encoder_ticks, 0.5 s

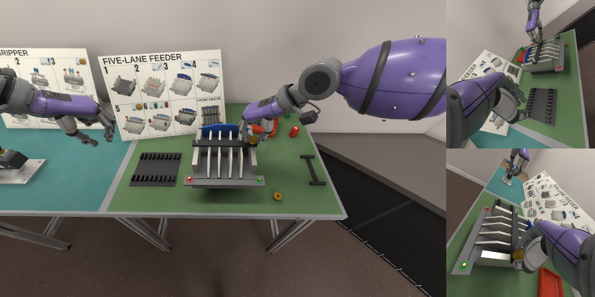R joints 122 48 -108 105 101 -41 -15, 497 -88 147, 0 -1 -100, 40 92 -1, 18, tips 15 30 124, 24 63 125, 7 62 125, -10 40 61. L joints 119 84 -94 110 107 -56 -28, 450 305 197, 0 0 -100, -64 77 0, 16, tips 15 -32 124, 24 -62 125, 6 -62 125, -10 -41 65. Torso joints 445. Base. Head 0 50. Camera 158 0 505, 64 0 -76, 0 -100 0
3433,2591,818,3243,3193,1585,1874,18,15,30,124,24,63,125,7,62,125,-10,40,61,3400,2999,975,3305,3268,1408,1725,16,15,-32,124,24,-62,125,6,-62,125,-10,-41,65,445,0,0,2048,2047,2615

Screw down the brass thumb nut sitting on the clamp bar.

3440,2575,820,3409,2676,1413,2770,3,17,46,119,23,55,122,6,54,122,-10,42,57,3403,3001,978,3306,3269,1405,1726,16,15,-31,124,24,-63,125,6,-62,125,-10,-41,65,443,0,0,2048,2047,2615
